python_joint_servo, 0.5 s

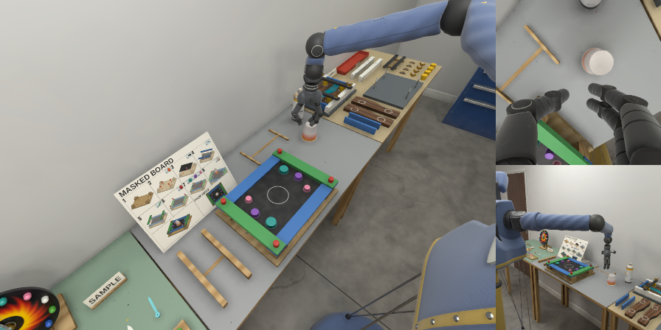R joints 101 71 -117 92 -73 3 -106, 689 -656 1038, 0 1 -100, -80 -60 -1, 31, tips 0 -28 176, 15 26 178, -15 26 178. Torso joints 889. Base. Camera 375 257 1773, 41 -53 -74, -83 -55 -7
arm.servo_j([1.769, 1.235, -2.042, 1.612, -1.277, 0.055, -1.847])
arm.gripper.move(0.031)
arm.move_thumb(0.000, -0.028, 0.176)
arm.move_index(0.015, 0.026, 0.178)
arm.move_middle(-0.015, 0.026, 0.178)
torso.move(0.889)
base.move(0.000, 0.000, 0.000)

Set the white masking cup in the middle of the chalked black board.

arm.servo_j([1.748, 1.259, -2.064, 1.482, -1.247, 0.078, -1.993])
arm.move_index(0.015, 0.027, 0.178)
torso.move(0.890)
